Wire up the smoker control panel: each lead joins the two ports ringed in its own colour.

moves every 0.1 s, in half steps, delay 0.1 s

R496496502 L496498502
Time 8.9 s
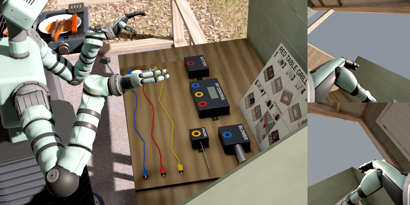C536 R490666516591501541538460417081t513490603i518589604m503590605e418712458 L471688644591496458463541416080t513510603i518411604m503411605e388761668

B501496494
B502487479
L500496496 B503477462
B503470451
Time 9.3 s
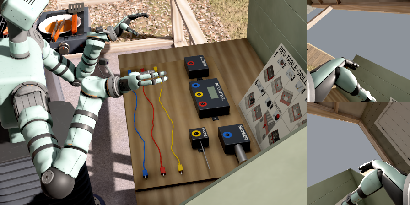C536 R487665505593501536533459415081t513490603i518589604m503590605e412712449 L476689634588496453458540419080t513510603i518411604m503411605e395761661

B503469451
B503475461
L493496507 B502486478
hold
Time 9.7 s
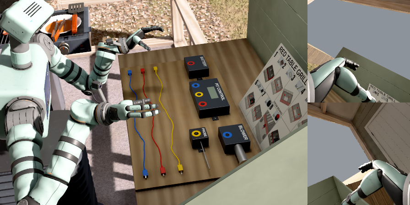C536 R483667475597501525523461411081t513490603i518589604m503590605e401712434 L487688605582497443449541425080t513510603i518411604m503411605e409761646

hold
hold
hold
hold
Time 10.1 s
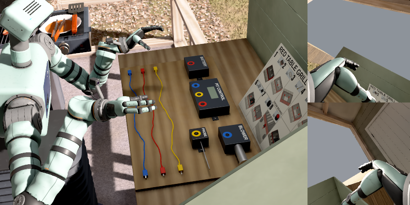C536 R482666479597501524523460411081t513490603i518589604m503590605e401712434 L486688609582496443449540424080t513510603i518411604m503411605e409761646

hold
hold
hold
hold
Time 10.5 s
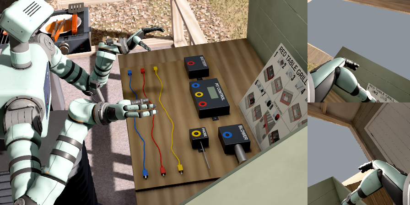C536 R482666478597501524523460411081t513490603i518589604m503590605e401712434 L486688608582496443449541424080t513510603i518411604m503411605e409761646

hold
Lm500501500
Li498500500m500516499
Li496500500m500537488
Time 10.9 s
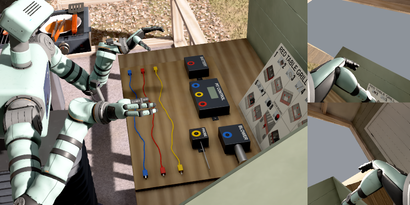C536 R482666478597501525523460411081t513490603i518589604m503590605e401712434 L486688608582496443449541424080t513510603i517411604m503415605e409761646

Li496500500m501547468
Li497500500m502535463
Lm501515473
hold
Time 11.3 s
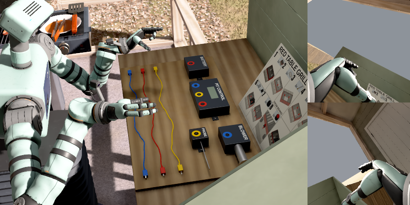C536 R482666478597501525523460411081t513490603i518589604m503590605e401712434 L486688608582496443449541424061t513510603i513411604m505462572e409761646

Lm500501494
hold
Rm500498500
Ri498500500m500484499
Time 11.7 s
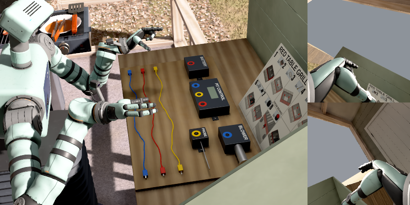C536 R482666478597501525523460411081t513490603i518589604m503590605e401712434 L486688608582496443449541424060t513511603i513411604m505464563e409761646

Ri496500500m500463488
Ri496500500m501454468
Ri497500500m502465463
Rm501485473
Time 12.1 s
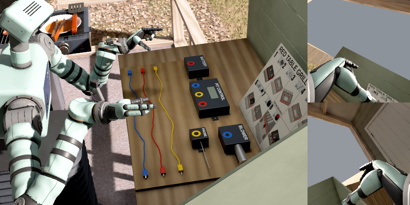C536 R482666478597501525523460411063t513490603i514589604m504541577e401712434 L486688608582496443449541424060t513511603i513411604m505464563e409761646

Rm501496489
Rm500499494
hold
R500498508497500503500t500506501i500495501m500500497 L498496509503500503500t500494501i500505501
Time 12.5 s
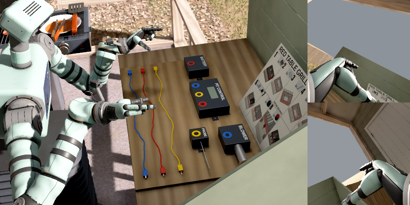C536 R482666478597501525523460411061t513489603i513589604m505536564e401712434 L486688608582496443449541424060t513511603i513411604m505464563e409761646

R506498517490498508500t500511501i500489501e513488501 L496496519510500508500t500489501i500511501
R512504524484498512500t500512501i500487501e519488504 L495498532517500511500t500488501i500513501
R515514529479498517500t500512500i500487500e521490501 L497502540522498516500t500488500i500513500
R515524529474496522500t500512500i500487500e517492502 L495506542527498521500t500488500i500513500
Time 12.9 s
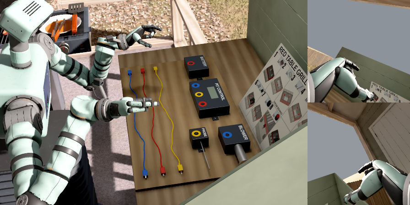C536 R485669482596513525528453416041t513502605i513574605m505537562e405709434 L486689614582510444446545429040t513498605i513426605m505464563e410756654

R512530528472494523500t500512500i500488500e511488504 L495510542529500520500t500488500i500512500
R510534524472494523500t500502500i500499500e502476500 L495512540529500520500t500498500i500501500
R509536523472496523500t501513498i501488498m500500499e499464496 L495516540528498522500t501486498i501512498m500500498
R511536520472496523500t500501500i500497500m501500500e500454498 L494518538528498522500t500499500i500503500m500500499
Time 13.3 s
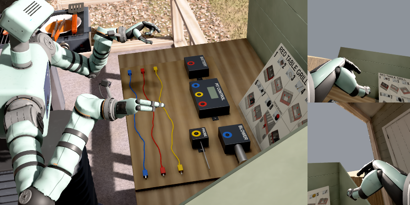C536 R488678488591534523540442429025t513513604i513564605m505537562e406705434 L485693623579535449438550439025t513487604i513436605m505464562e408748668

R511536520474496522500t500503500i500497500m500500501 L496520538530498522500t500497500i500503500
R509538521474496522500t500508499i500493499m500500499 L498524535530498522500t500492499i500507499
R509538521473494525500t502525494i503477493m500500497 L497526533529500520500t502476494i503523493m500500498
R508540519473494525500t500501500i500499500m499500500 L497526531529500520500t500497500i500502500m500500501
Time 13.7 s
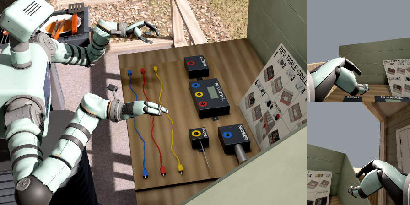C536 R491688492582554517553437443007t514525603i514551603m505537561e407695434 L485700631571558461430552451006t514475603i514448603m505464561e405740678

R508540517472496523500i498510502m500500501 L497526531530498522500t499507501i498491502
R507540515472496523500m500500502 L498528529530498522500t499512503
R507540515472496523500t499494501 L498528527530498522500
R508540517472496523500 L498528527528500522500
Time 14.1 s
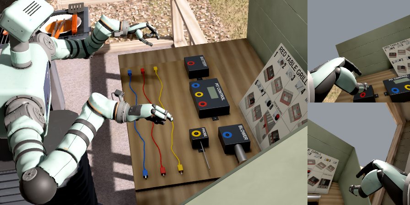C536 R493698495571570505565436459017t513519604i513561605m505537562e412693436 L485707638560576477422550461017t513481605i513440605m505464563e403733684

R508540517475496524500 L498530527527500521500t500501500i500499500
R508542517475496524500 L498530527529498520500
R508542517472494523500 L497532525530498522500
R508542517472494523500 L497532525530498522500
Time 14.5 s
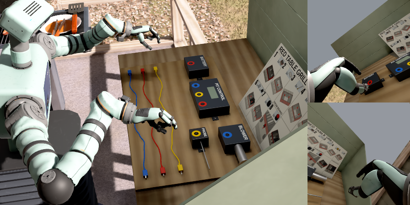C536 R495708498557581491578442474019t513517604i513561605m505537562e421699440 L484716644547588496415544471018t513482605i513439605m505464563e402727688

R508542517474496522500 L499532525529500520500
R508542517474496522500 L499532523529500520500
R508542517472496523500 L499534523530498522500
R508542517472496523500 L499534523528498522500
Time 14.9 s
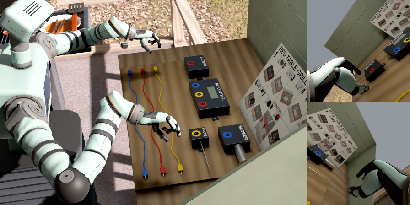C536 R497719502543587475588453488019t513517604i513561605m505537562e430705446 L484724651532593517409535480018t513482605i513439605m505464563e403724689

R508544517472496523500 L499534523527498521500
R508544517474496522500 L497534523529498520500
R507544515474496522500 L497534523530500522500
R507544515472494523500e532506534 L499536521530500522500
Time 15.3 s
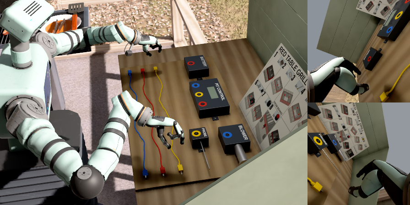C536 R499730505529586458595468499019t513517604i513561605m505537562e438710454 L484732657516591538404523485018t513482605i513439605m505464563e406722688

R508544517472494523500e532504534 L500536520529498520500
R506544517474496522500e529516537 L499538521527498521500
R505546515474496522500e527520539 L499538521527500521500
R505542513474496520500 L498536519527500521500
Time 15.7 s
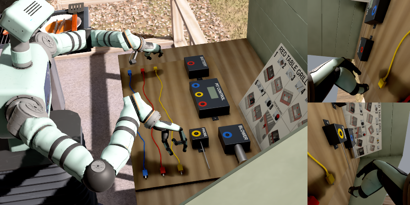C536 R500740508516579441599486508019t513517604i513561605m505537562e444712462 L483741662501582557401510488018t513482605i513439605m505464563e408723686

R505540511478496519500 L499534513527498519500
R504536509483498514500 L500532508520498514500
R501534506488498509500 L497530507512500510500
R498524502495498505500 L497522505507500505500
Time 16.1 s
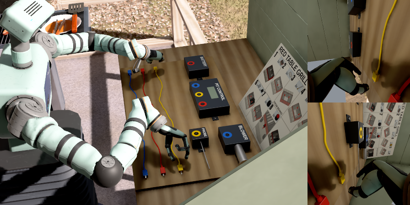C536 R502749509509571430599499511019t513517604i513561605m505537562e447716468 L483749665492572569401500488018t513482605i513439605m505464563e410726683

R496514501 L496514501
R496506501500500500500 L498508498
R498502500 L498502498
hold
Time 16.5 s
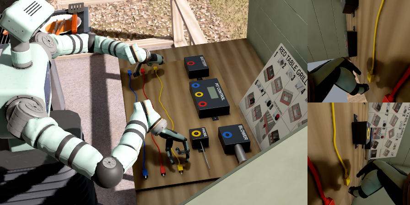C536 R502752509508570429599500511019t513517604i513561605m505537562e447718468 L483752666491571570401500488018t513482605i513439605m505464563e410727683

hold
R498496498
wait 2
L496494499
hold
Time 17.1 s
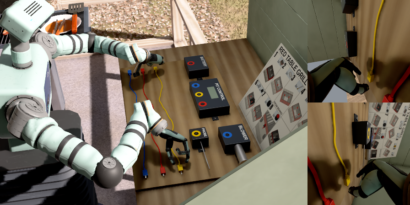C536 R502752509508571430599500511019t513517604i513561605m505537562e447718468 L483752666492571570401500488018t513482605i513439605m505464563e410727683

L498496498
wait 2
R498508498 L499510496
R497520497t500502500i500498500 L501522494502500500500t500499500i500502500
R497524497t500505499i500496499m500500499 L499522496t500495499i500504499m500500499
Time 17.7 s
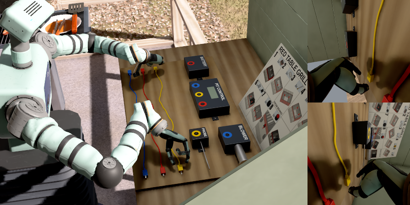C536 R502753509508571430599500511019t513517604i513561605m505537562e447719468 L483753665492571570401500488018t513482605i513439605m505464563e410728682

R498520498t500503500i500498500m499500500 L498518498t500497500i500501500m500499500
R498512500t500504500i500496500m500500501 L498512498t500496500i500504500
R498506500m500500501 L498506498t500497500
Rt500504500i500496500 Lt500496500i500504500
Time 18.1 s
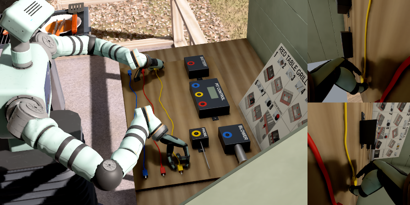C536 R502758509508571430599500511013t513522604i513558605m505536563e446721468 L483758665492570571401500488012t513478604i513442605m505463562e410730682

Rt500504500i500496500 L498498500t500496500i500504500
Ri500496500 L498498500i500504500
Rt500504500i500496500 Lt500496500i500504500
Rt500504500i500496500 Lt500496500i500504500
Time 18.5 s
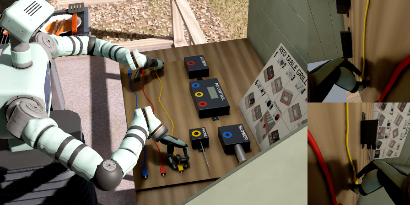C536 R502758509508571430599500511008t512525604i513554605m505536563e446721468 L483758665492570571401500488007t513475604i513447605m505463562e410730682

Rt500502500 Lt500499500i500501500
Rt501503499i501496499m500500499 Lt501496498i501505498m500500499
Rt501507497i501492497m500500497 Lt501492497i501509497m500500497
Lt501494498i501506498
Rt501507498i501494498m500500497 Lt500497499i500503499m500500497
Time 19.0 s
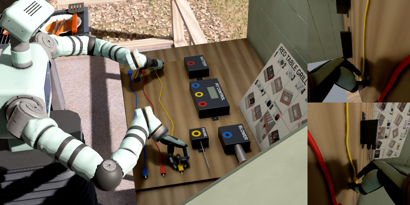C536 R502758509508571430599500511005t513527604i513551605m505537561e446721468 L483758665492570571401500488005t513473604i513449605m505463561e410730682

R496496499t500504499i500497499m500500497 Lm500500497
R496494499
Rm500500498
Ri501496499
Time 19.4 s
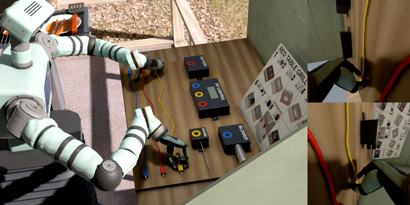C536 R501758509508571430599500511005t512527604i513552605m505537558e446720468 L483758665492570571401500488005t512474604i513448605m505463558e410730682

hold
hold
R498488498506502499500t501505499i501495499 L498484498495498497500t501495499m500500499
R498478498512502499500m500500499 L501468496489496496500
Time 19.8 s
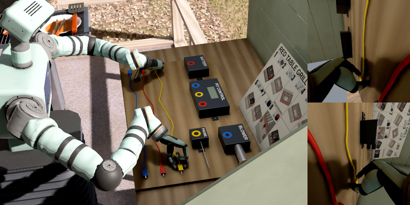C536 R501757509508571430599500511005t512527604i513552605m505537557e446720468 L483758665492571570401500488005t512474604i513448605m505463557e410730682

R498470500520502500500 L506456488482496494500i501504499m500500499e510486500
R500464502526504498500 L512450479475494489500m500500499e516486496
R501462504530506497500i500494498 L519450467470492486500t500496499e524492486
R503460505534506498500 L526456459468490487500
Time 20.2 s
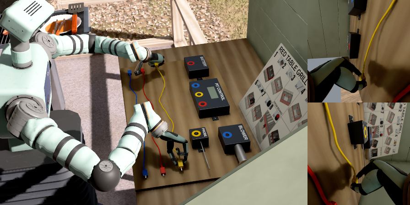C536 R502751510507582443600497508005t513527604i514552605m505537556e445716464 L486749661494582558402504483005t513473604i513448605m505463556e413727681

R507460511536506498500 L529460455466490487500
R509462514536506498500 L530466450466490487500
R510466518534506498500 L532470450466492485500
R510468518534506498500 L534472449468492485500i500505499
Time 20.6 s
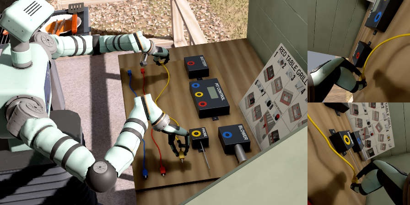C536 R504744513506594467600494502005t513526604i513551605m505537556e443713461 L493742650499594534404508474005t513473604i513448605m505463556e420727675

R513470520536506496500 L531474448468490485500t501494498i501506498m500500499
R513474522536506496500 L531476448466490485500t501493498i501508498m500500498
R514476524536506498500 L531478448466492487500t501492498i501509497m500500498
R514476526534506498500 L531480448466492485500t501490498i501509497m500500498
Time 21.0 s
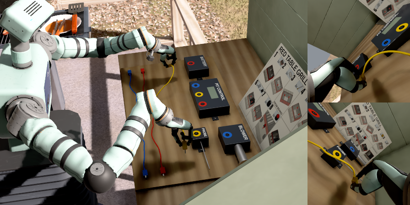C536 R507738519507600494600493496005t513526604i513551605m505537556e443713460 L501737637508599509407511464005t513473604i513449605m505463555e426728668

R514476526534506496500 L532482450466490485500t501489497i501510497
R514478526536506496500t501507499m500500499 L533482447466490485500
R514480526536506498500t501508498i501493498 L533482447468492485500
R514482528536506498500t501507499i501495499 L531486448468492485500
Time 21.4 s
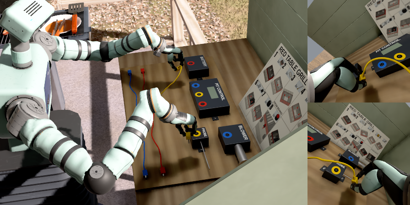C536 R511734525509598520599494489005t513527604i513551605m505537556e442716461 L510733625518597484411510455004t513473604i513449605m505463553e430730661

R515486529536506496500 L531488448466490485500
R515490529534506496500t500507498i501493498 L533490445466490485500
R515494529536506498500t500508497i501491497m500501498 L533494445466492485500
R514504528536506498500t500507498i501492498 L531498448466492485500
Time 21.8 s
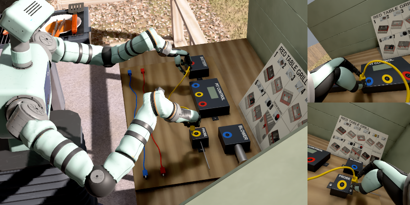C536 R515731533512588546598496483004t513527604i513552605m505537555e442722463 L518731612530588462416506447004t513472604i513449605m505463553e432733653

R511514522532506497500t501508498i501491498 L528508453470492486500
R505520515528504496500t501505499i501495499 L524516460473492488500
R502520508522504497500m500500501 L514522472479494490500
R499518504516504498500 L507524484486496493500t501492498i501509497
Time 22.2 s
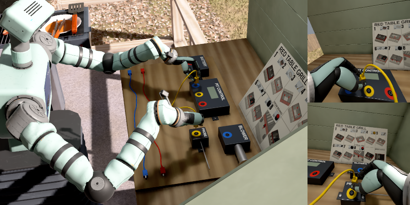C536 R518735537515575564598499479005t512527604i513551606m505538553e439730464 L525734601540574446419501441004t513472604i513449605m505463553e432737647

R498514502510502498500 L501518494t501496499i501505498
R498510502504500499500m500499501 L498512500t501497499i501504499
L498506500t501496499m500500501
R496500501 Lm500500502
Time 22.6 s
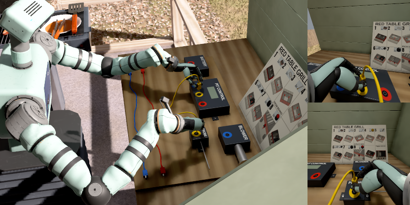C536 R518738538516571569597500477005t512527604i513551606m505537555e437733464 L526738600543571444420500440005t513473604i513448605m505463553e431740646

L498498500t500495499i500505499
hold
hold
hold
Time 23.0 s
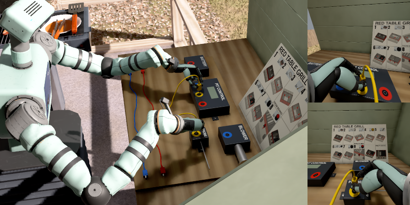C536 R518738538516571569597500477005t512527604i513551606m505537555e437733464 L526738599543571444420500440005t512473604i513448605m505463555e431740646

hold
L497496503
R498496502
hold
hold
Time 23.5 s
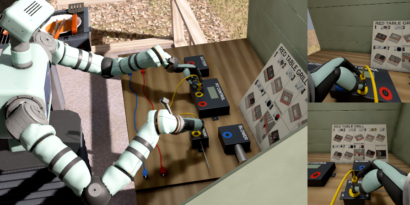C536 R518738538516571569597500477005t512527604i513551606m505537555e437733464 L526738600543571444420500440005t512473604i513448605m505463555e431740647

hold
R495500503502500502500 L496500501498500500500
R493502506503500503500 L496504499498500502500
R495506505 L496506499e500498502
R497508503 L496508501e499498504
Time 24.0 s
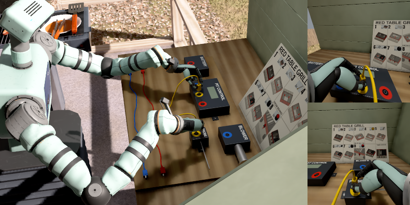C536 R518739539515570570597502477005t512527604i513551606m505537555e437734465 L526739599542571443420499440005t512473604i513448605m505463555e430740647

R498508500t502506499 L498510502
R498508500 L498508500
R498508500 L498508500
R498506502 L498508500t501494498i501507498
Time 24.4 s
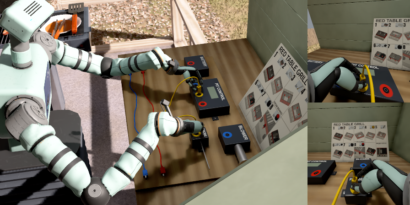C536 R518742539515570570597502477005t513527605i513551606m505537555e436735465 L525741599542571443420499440005t513473604i513448605m505463555e430740647

R498504502t501507498i500493498 L498508500t501492498i501508498m500500499
R498504502500500502500t501508497i501492497m500501499 L500506500t501491498i502509497
Rt501509497i501491497 Lt500490497i502510496m500500498
Rt501510497i502490497m500501498 L500504500t500489497i502511496
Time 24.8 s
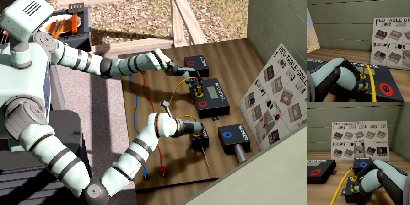C536 R517742539515570570597502477005t514527604i513551605m505537555e436735465 L525742599542571443420499440004t514473604i514449605m505463554e430741647

Rt500511496i501489496 Lt499488496
Rt500512496i501488496
Rt501515495i502485494 Lt500485495i502514495
R498504502t503526489i505475488m500500501 L498504500498500502500t501474489i504524488m500500501
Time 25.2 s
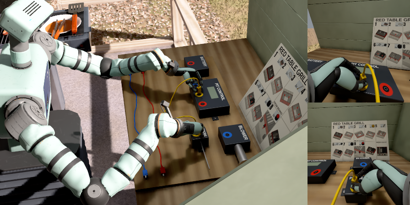C536 R517742539515570570597502477005t514527604i513551605m505538553e436735465 L525742599542571443420499440004t514473604i514449605m505463553e430741647

R498506502500500502500t504534482i507468481 L498508500t503467482i506532481
R498510502503500503500m500499500 L500514500498500502500t503467482
R498514502i507468481m500500499 L500518500m500499499
R499518504i507467480 L500520500498500502500
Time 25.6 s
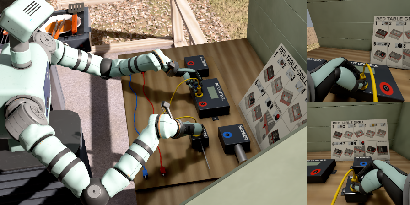C536 R518744539514569571597504477003t514529604i513550605m505538554e435736465 L526744599541570442420498440002t514471604i513449605m505463554e429741647

R501522506 L502524498
R501522506 L503524497
R501518506 L503524497
R501518506 L503518497
